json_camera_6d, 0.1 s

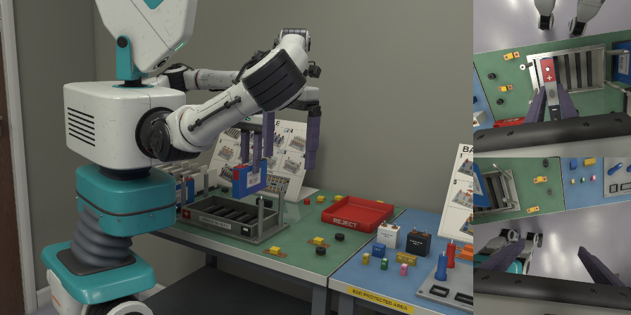R 119 0 1139, -3 97 24, 61 21 -76, 128. L 42 32 1474, -3 97 24, -82 -16 56, 27. Base. Camera 1399, 3 -97 -24
{"right": {"position": [0.119, 0.000, 1.139], "rotation": [0.792, -0.127, 0.598, 0.611, 0.205, -0.765], "gripper": 0.128}, "left": {"position": [0.042, 0.032, 1.474], "rotation": [-0.577, 0.181, -0.796, -0.816, -0.160, 0.555], "gripper": 0.027}, "base": [0.000, 0.000, 0.000]}

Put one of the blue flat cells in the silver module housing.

{"right": {"position": [0.118, 0.000, 1.139], "rotation": [0.792, -0.127, 0.598, 0.611, 0.205, -0.765], "gripper": 0.128}, "left": {"position": [0.040, 0.056, 1.480], "rotation": [-0.577, 0.184, -0.795, -0.816, -0.154, 0.557], "gripper": 0.000}, "base": [0.000, 0.000, 0.000]}
